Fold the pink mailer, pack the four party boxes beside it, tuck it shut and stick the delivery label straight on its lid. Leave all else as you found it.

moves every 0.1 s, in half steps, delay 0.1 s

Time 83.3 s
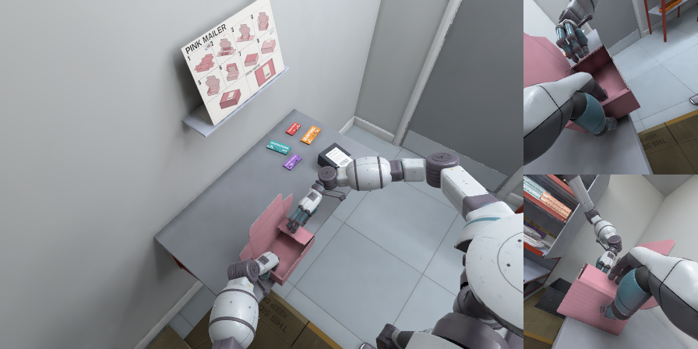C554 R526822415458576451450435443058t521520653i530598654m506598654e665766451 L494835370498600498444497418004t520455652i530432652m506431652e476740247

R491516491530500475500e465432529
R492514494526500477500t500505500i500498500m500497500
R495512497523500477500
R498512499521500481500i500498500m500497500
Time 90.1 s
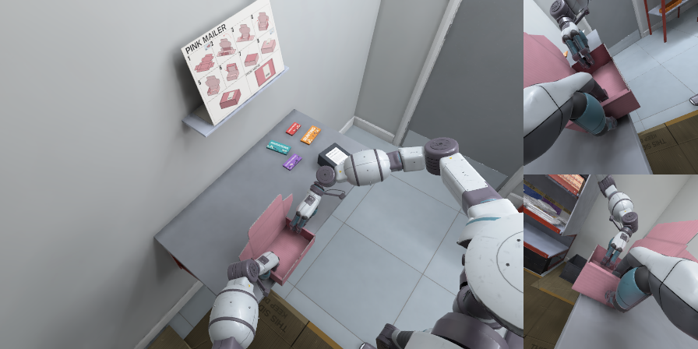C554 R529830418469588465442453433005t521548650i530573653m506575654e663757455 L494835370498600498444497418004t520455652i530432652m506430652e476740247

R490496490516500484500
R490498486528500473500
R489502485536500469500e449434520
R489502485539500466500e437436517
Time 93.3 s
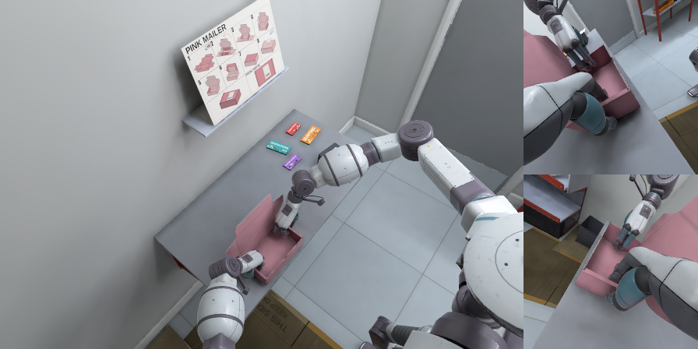C554 R516830417503600503429504430004t521546652i529569652m506571653e633736460 L479835371498600498439497421004t521455652i530431653m506430653e476742251

B515475497
B518470497
R499504502 B519467498
B520466498
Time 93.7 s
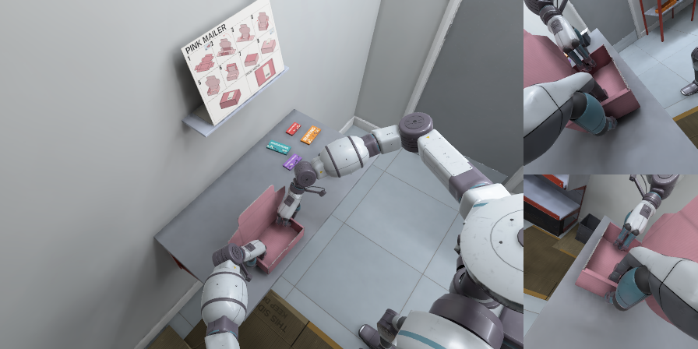C554 R519830430503600503429504430004t521546652i530569652m506571653e636736471 L481835385498600498438497422004t521455652i530431653m506430653e478742264

B520466497
B519468497
B517471497
B515476498
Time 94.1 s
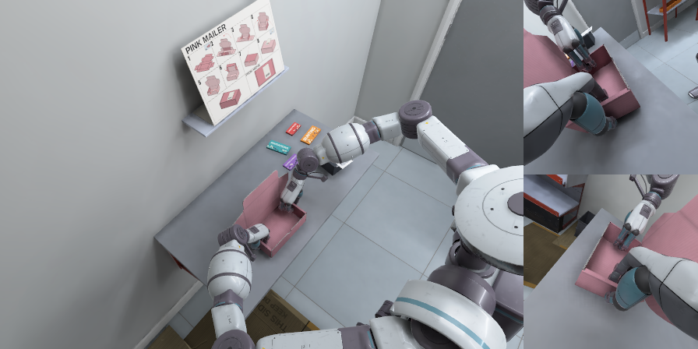C554 R522830448503600503428504431004t521546652i530569652m506571653e640736488 L484835403498600498437497422004t521455652i530431653m506430653e480742282

B511482499
B507488499
hold
hold
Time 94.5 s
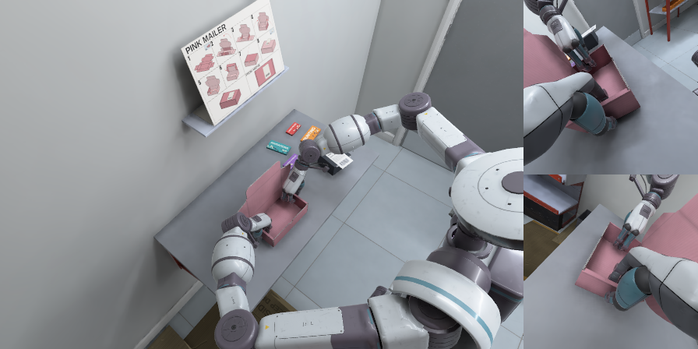C554 R524830458503600502428504431004t521546652i530569652m506571653e642736498 L486835414498600498437497422004t521455652i530431653m506430653e481742292

hold
hold
hold
hold
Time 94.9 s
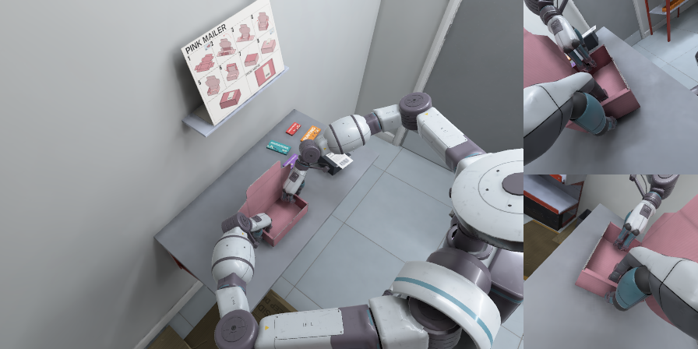C554 R524830458503600503428504431004t521546652i530569652m506571653e642736498 L486835413498600498437497422004t521455652i530431653m506430653e481742292

Rt504521493 L499500502t504476491i500511496
R500500500t504519493i499488495 L500500500t503480493i500509497m500505499
Rt503515496i500491497m501495498 Lt503485495i500507498m500503499
Rt501506498i500496499m500498499 Lt501494498i499503499m500502499
R500502500t500500499i501500500m499500500 Lt500499500i499501500m500501500
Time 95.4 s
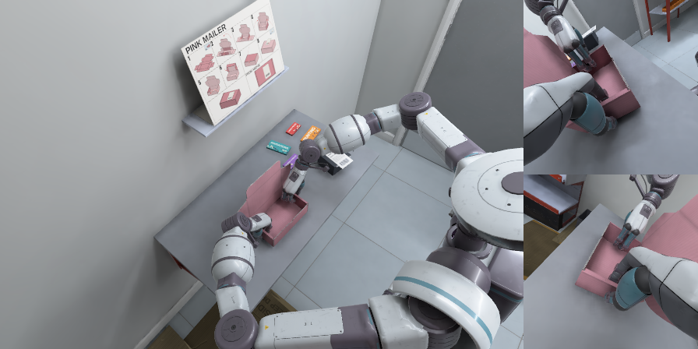C554 R524830458503600503428504431005t521545652i529569652m506571653e642736498 L486835413498600498437497422004t521455652i530431653m506429653e481742292

Rt500500499m500501500 Lt499500500i500500499m500500499
Rt500500499i500501500m500501500 Lt500500499m500499500
Rt501500500m500501500 Li500499499
Rt500499500i500501500m500501500 Lt500501499i500498500m500497500
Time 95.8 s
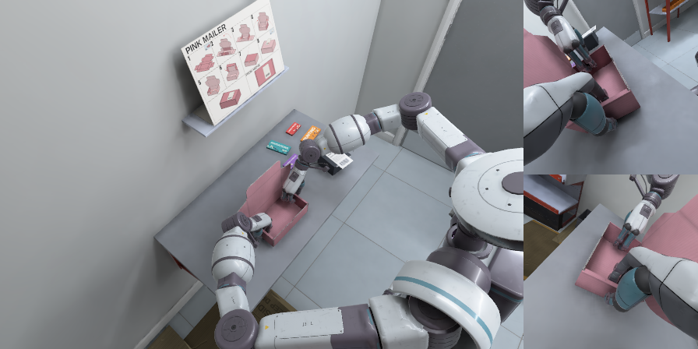C554 R524830458503600503428504431008t521543652i530570653m506573653e642736498 L486835413498600498437497422008t520457653i530430653m506429653e481742292

Ri500501499 Li500498501
Ri500502499m500501499 Lt500502500i500498500
Rt500498500i500504500m500503500 Lt501505501i500495501m500496501
Ri500503500m500503500 L500502500i500493501m500496501
